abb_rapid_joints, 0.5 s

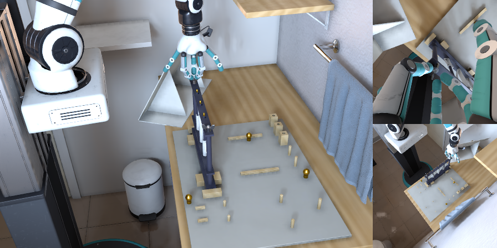R joints -30 26 118 0 36 135, 462 229 1011, 1 0 -100, -27 -96 0, 22, tips 0 -19 146, 94 -30 143, 12 13 145, -8 18 145, -100 -32 140. Torso joints 801. Camera 198 -990 1635, 15 82 -55, 97 -22 -6
MoveAbsJ [-29.6,26.0,118.0,-0.2,35.6,135.3], vmax, fine, tool0;
g_MoveTo 21.6;
Set_thumb [0.0,-19.2,145.8];
Set_index [94.1,-30.1,142.5];
Set_middle [11.8,13.3,145.4];
Set_ring [-7.9,17.7,145.4];
Set_little [-100.2,-32.4,139.8];
Set_torso [800.6];

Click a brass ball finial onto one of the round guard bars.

MoveAbsJ [-36.8,17.3,123.8,-0.2,38.5,124.6], vmax, fine, tool0;
g_MoveTo 35.8;
Set_thumb [0.0,-25.2,146.4];
Set_index [110.9,-36.3,130.3];
Set_middle [15.5,20.1,145.8];
Set_ring [-15.3,21.6,146.2];
Set_little [-111.9,-36.2,129.9];
